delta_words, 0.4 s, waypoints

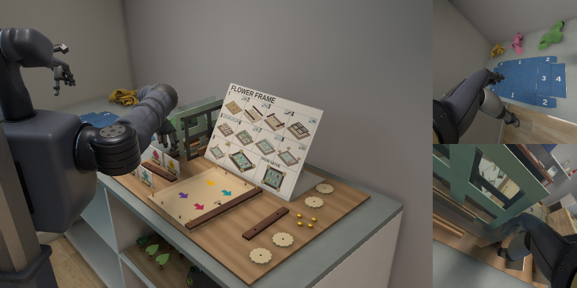R -217 687 1382, -1 100 0, 65 0 -76, 34, tips 15 22 125, 23 71 125, 6 71 126, -10 41 66, -21 38 59. L -603 448 1446, 0 100 0, -18 0 -98, 96, tips 15 12 123, 21 -106 124, 4 -106 125, -13 -107 122, -28 -104 102. Base. Camera 748, -2 44 90, 100 5 0

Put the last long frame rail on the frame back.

R right 5 down 38 away 2 tipaway 1 ccw 1 open 1t500500500m500500500r500500499l501500499 L right 0 B500500500
